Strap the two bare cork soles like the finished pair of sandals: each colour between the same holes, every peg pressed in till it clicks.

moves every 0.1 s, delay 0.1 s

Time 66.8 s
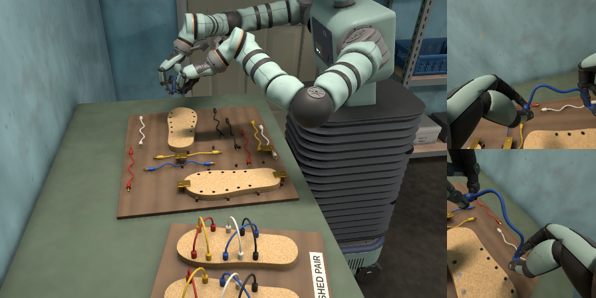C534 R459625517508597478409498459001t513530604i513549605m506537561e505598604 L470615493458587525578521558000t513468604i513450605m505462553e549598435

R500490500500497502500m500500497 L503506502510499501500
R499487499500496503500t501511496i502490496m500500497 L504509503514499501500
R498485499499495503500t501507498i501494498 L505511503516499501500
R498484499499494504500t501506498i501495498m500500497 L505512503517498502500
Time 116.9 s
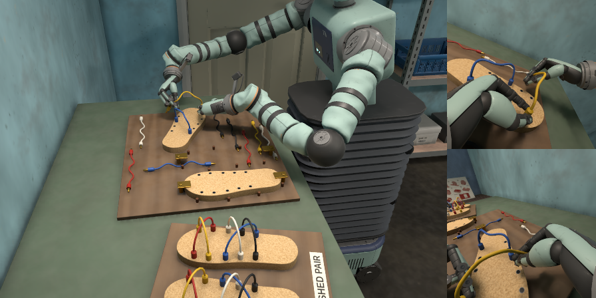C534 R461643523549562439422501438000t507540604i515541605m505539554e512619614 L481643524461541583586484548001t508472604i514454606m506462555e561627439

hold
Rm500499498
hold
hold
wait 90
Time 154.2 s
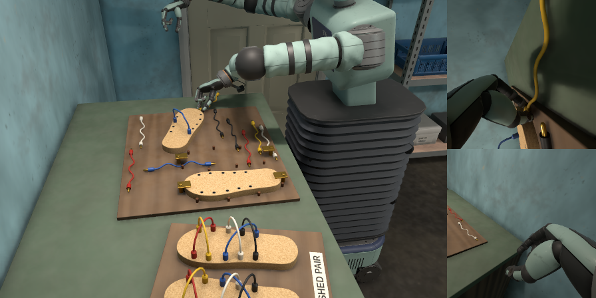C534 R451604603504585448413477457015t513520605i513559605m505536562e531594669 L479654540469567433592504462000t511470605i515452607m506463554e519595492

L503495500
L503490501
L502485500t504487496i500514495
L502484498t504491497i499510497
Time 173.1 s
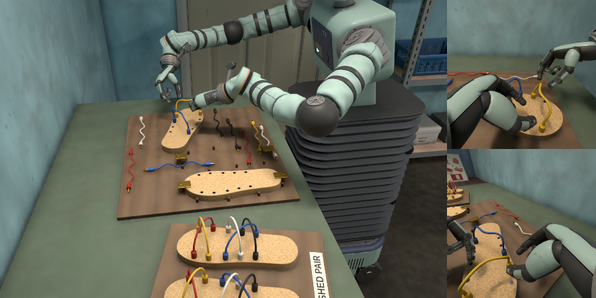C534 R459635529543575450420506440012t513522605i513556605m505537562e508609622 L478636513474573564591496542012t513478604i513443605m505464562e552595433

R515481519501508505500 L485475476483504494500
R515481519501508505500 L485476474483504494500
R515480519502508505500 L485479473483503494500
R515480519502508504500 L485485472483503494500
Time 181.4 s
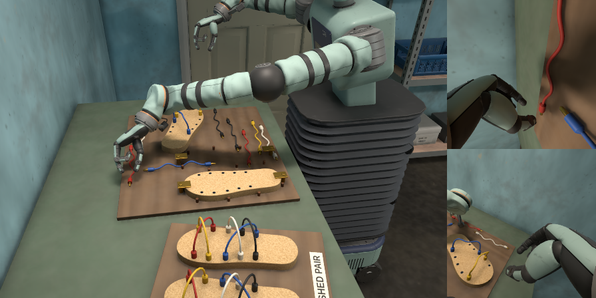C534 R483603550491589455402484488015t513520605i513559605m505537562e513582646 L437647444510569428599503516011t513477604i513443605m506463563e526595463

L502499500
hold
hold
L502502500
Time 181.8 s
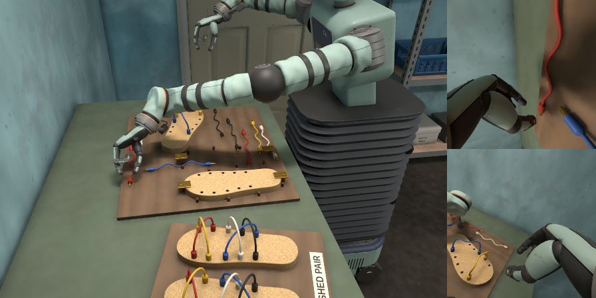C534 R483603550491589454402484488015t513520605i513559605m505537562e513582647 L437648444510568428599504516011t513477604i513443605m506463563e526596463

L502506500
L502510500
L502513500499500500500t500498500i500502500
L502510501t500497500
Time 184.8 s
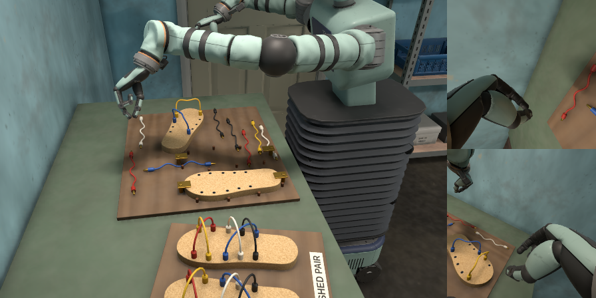C534 R483603550491589454402484488015t513520605i513559605m505537562e513582647 L445611459514590458597496523000t513466603i514454604m505463555e532574454

L528489539518495500500t500499501i500501501
L523491532515496499500t500496500i500505499
L512495516508498499500t500498499i500504499
Lt500494498i501508498m500500499
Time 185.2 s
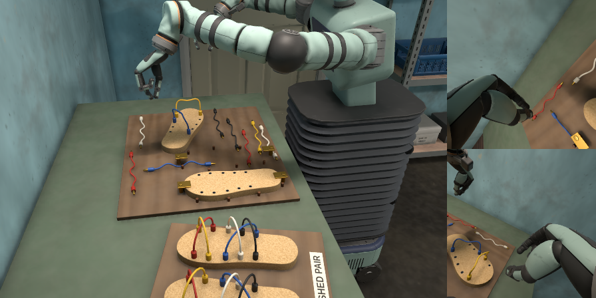C534 R483603550491589454402484488015t513520605i513559605m505537562e513582647 L455607474515597480596490526000t513466604i514455605m505463562e535571450

Lt501490496i502510496m500500497
L501499500t500497499i500504499
R501498503 L500502497498500500500t500499500i500500499m500500499
R501498508 L499507492496500500500t500506500i499494500m500500501
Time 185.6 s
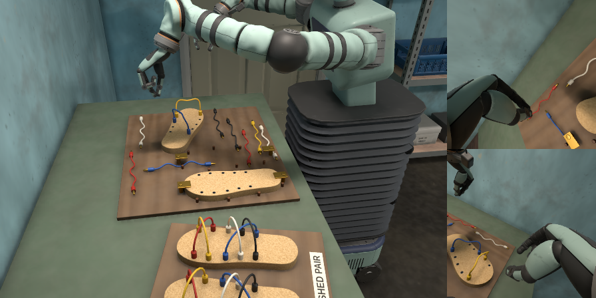C534 R483603550491589454402484488015t513520605i513559605m505537562e513582647 L455608474516597481596490526000t513465604i514456605m505463559e535571451

R500499515 L496516484493501500500t500511500i499489500m500500503
R498499522 L492526475489501500500t500512500i499488500
R498499523 L490532470487501500500
R499498520 L489534468486501500500
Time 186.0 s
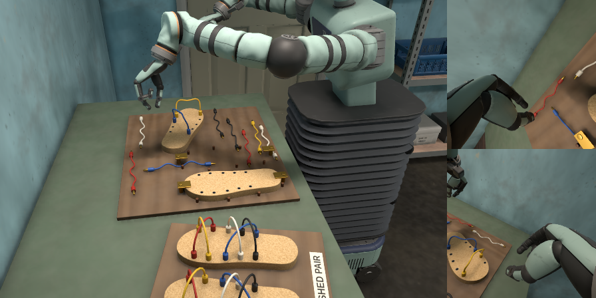C534 R482603558491589454402484488015t513520605i513559605m505537562e518582655 L452617465516593468596493527008t512475604i513446605m505463562e534577450

R499498514 L489534467486501501500
R500499507 L489535467486501501500
R501499502 L489535466485500500500
L489535467485500500500
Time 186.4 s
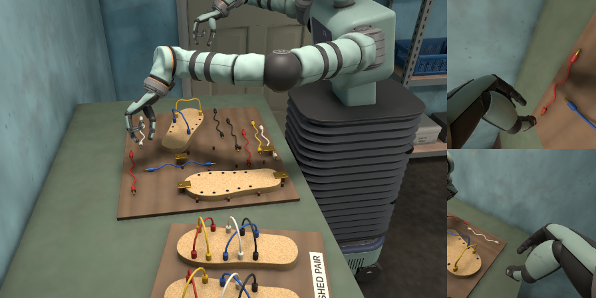C534 R482603563491589454402483488015t513520605i513559605m505537562e521582658 L446633449516585449596498527012t512478604i513443605m505463562e531587453

L491532470487501501500
L493527475489501501500
L495517483492500501500
L498508491495500500500
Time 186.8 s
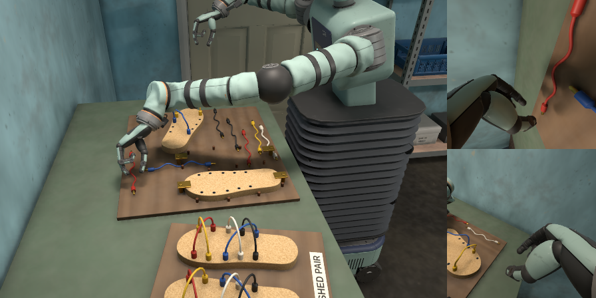C534 R481603563491589455402484488015t513520605i513559605m505537562e521582658 L442646436516574435596502526012t513478604i513443605m505463562e528595458

L500502496
L502500499499500501500
hold
L502498500
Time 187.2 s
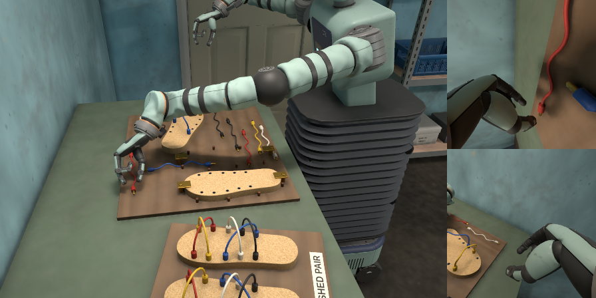C534 R481603563491589454402484488015t513520605i513559605m505537562e521582658 L441648435516572432596504527012t513478604i513443605m505463562e528596459

hold
L502501501
L502505500
L502509499
L502512500500499500500
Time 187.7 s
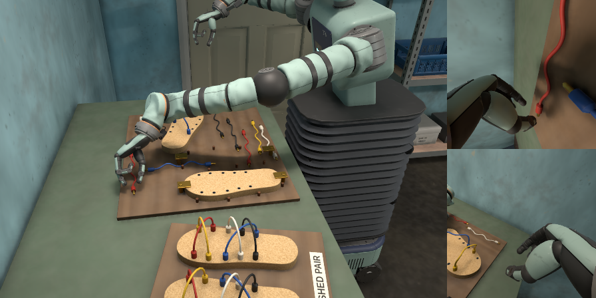C534 R481603563491589454402484488015t513520605i513559605m505537562e521582658 L441650434516572432596504527012t513478604i513443605m505463562e528598460

L502511500
L502507500
L502503501
Li500499500
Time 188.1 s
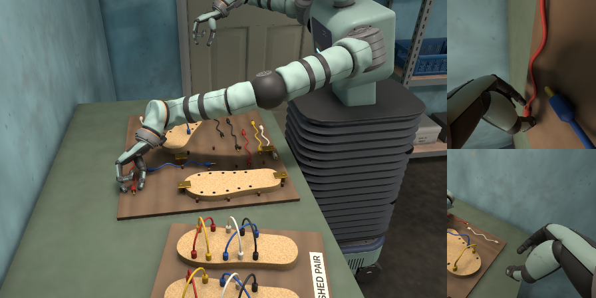C534 R482603563491589454402484488015t513520605i513559605m505537562e521582658 L441654435517572432596504527012t511478604i513443605m505463562e527600463

Lt503496500i501503500
L502501499t503492499i501507499m500500498
Lt503488497i502511497m500500497
Lt503488497i502512497
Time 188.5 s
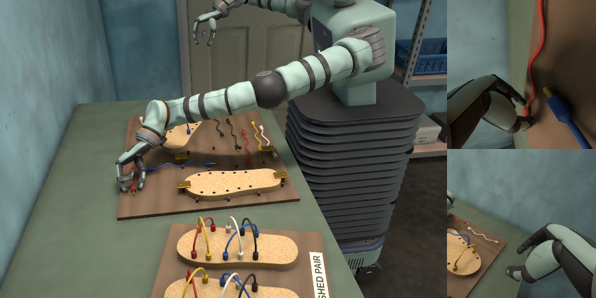C534 R482603563491589454402484488015t513520605i513559605m505537562e521582658 L441654434516572432596504527006t511473603i513445605m506463561e527600463

Li502511497m500500497
hold
Lm500500497
Lt501496499i501510497
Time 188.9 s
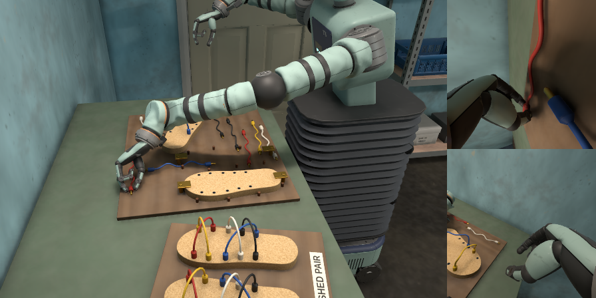C534 R481603563491589454402484488015t513520605i513559605m505537562e521582658 L441654434516572432596504527000t512468602i513447604m506463557e527600463

Lm500500497
hold
Li502510497m500500498
L503499500m500500498
L503496500m500499498
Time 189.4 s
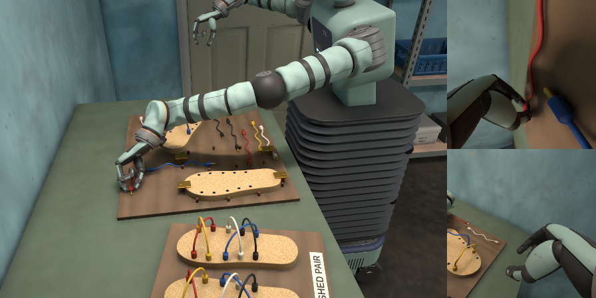C534 R481603563491589454402484488015t513520605i513559605m505537562e521582658 L441654434516572432596504527000t512467602i513447604m506463554e527600462

L503492500t501496499
L503486500t500497499i500505499e499491499
L503483501t500499500i500501500
L502483500t500499500m500500501
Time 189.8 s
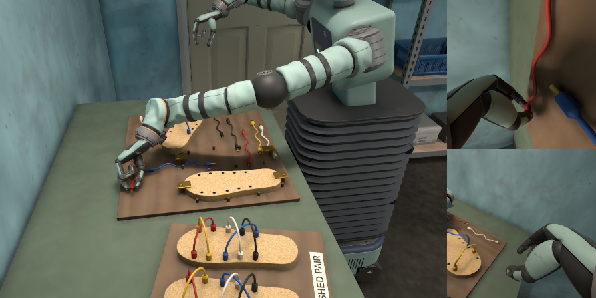C534 R481603563491589454402484488015t513520605i513559605m505537562e521582658 L441651434516572432596504527001t513469603i513449604m506462553e528596460

L502486500m500501502
L502490500
Lm500500502
L502497501
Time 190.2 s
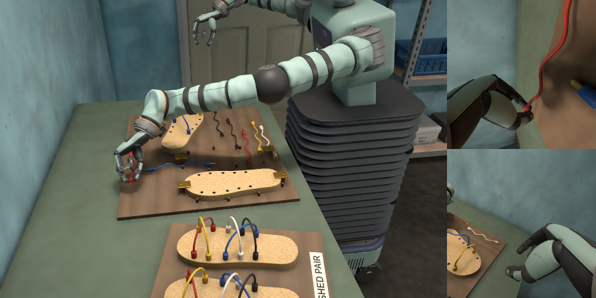C534 R481603563491589454402484488015t513520605i513559605m505537562e521582658 L441646434516572432596504527001t513470603i513449604m506463554e528595459

hold
L502498500
hold
Lt500497499
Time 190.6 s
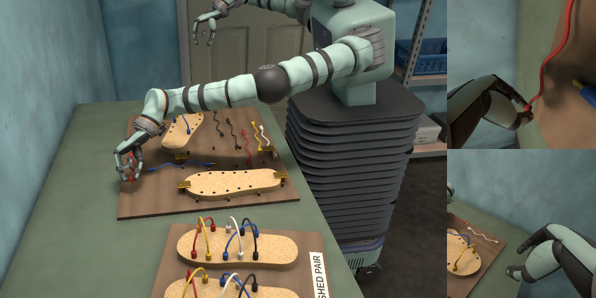C534 R481603563491589454402484488015t513520605i513559605m505537562e521582658 L441646434516572432596504527001t513470603i514449604m506463555e528594459

hold
hold
hold
hold
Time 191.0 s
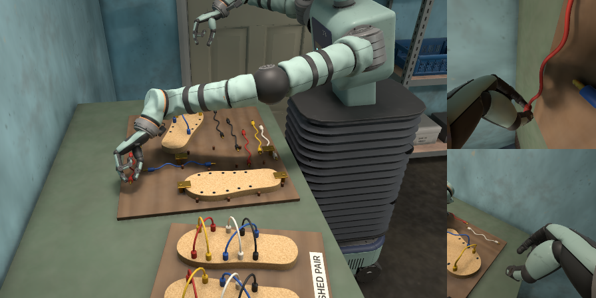C534 R481603563491589454402484488015t513520605i513559605m505537562e521582658 L441646434517572432596504527001t513469603i513448604m506463555e528594459

L502497501i500503500
L502495500t500497499
L502489500t500496499i500504499m500500499
L502483501
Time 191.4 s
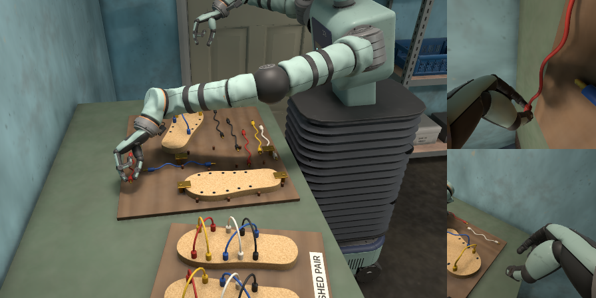C534 R481603563491589454402484488015t513520605i513559605m505537562e521582658 L441644434517572432596504527001t513469603i513449605m506463555e528593458

L502475500501500500500i501504499
L502467500502500500500
L502462501504500500500
L502458500506499500500t501498500i500504499
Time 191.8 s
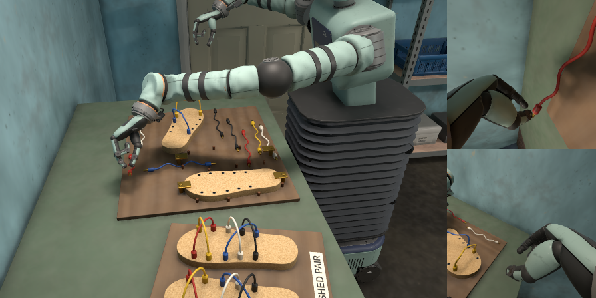C534 R481603563491589454402484488015t513520605i513559605m505537562e521582658 L441631434516574435596503527000t513466602i514452604m506463554e529587456

L503458501509499501500t501498500i500504499m500500499
L504460503511499501500t500502502i500500501m499501508e502479499
L507464508513499501500t500501502i500500502
L509470514514499501500
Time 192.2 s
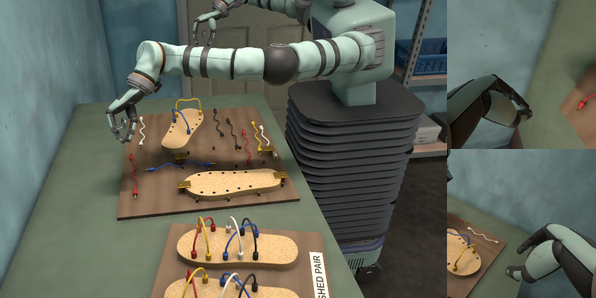C534 R481603563491589454402484488015t513520605i513559605m505537562e521582658 L442614437516584448596499529000t513467604i514453605m505464560e532578453

L513478521514499501500t500497501i500504501
L512487521510499501500t500498500i500505499
L507495510505499500500t500493498i501508497m500500499
Lt501487495i502514495m501500497
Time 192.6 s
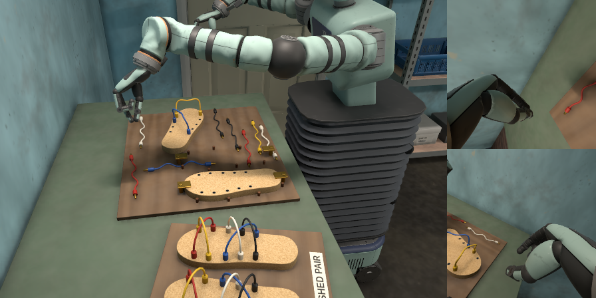C534 R482603563491589454402484488015t513520605i513559605m505537562e521582658 L446609444515591461596496529000t513466605i514456606m505464562e534575450

L501499500t501491497i502509497
Lt501496499i501504499m500500497
Lt501496499m500500498
R501498504 L502504498499500500500t500500499i500500499m500500499
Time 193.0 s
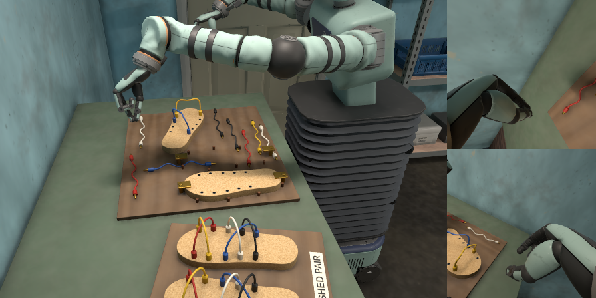C534 R481603563491589454402484488015t513520605i513559605m505537562e521582658 L446609444516591462595496530000t513465605i514457606m505464558e534575450

R500498509 L501513496497501499500t500506499i499493500m500500502
R499499515 L499525492494502497500t500512500i499487500m500500504
R499499522 L497536489491502495500t500512500i499488500
R498499525 L497543487489502495500i499492500
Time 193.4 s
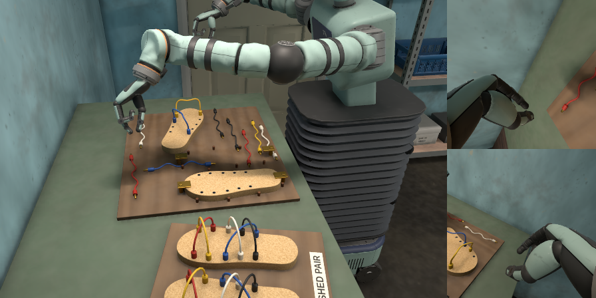C534 R481603569491589454402484488015t513520605i513559605m505537562e526581664 L445620440519587454596494528007t512475604i513446605m505464562e532580452

R498498524 L497546486489503495500
R499498517 L497546486489503495500
R500498510 L497544486489503496500
L498535488492503497500
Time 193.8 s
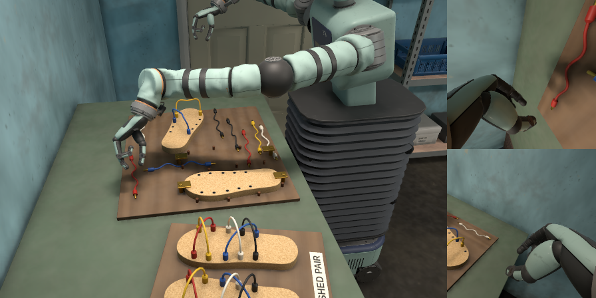C534 R480603577491589454402484488015t513520605i513559605m505537562e532580670 L443641433524576439596490526012t513478604i513443605m505464562e528592458

R501499501 L500524492494502498500
L501512497496501499500
L502502499
L502498500
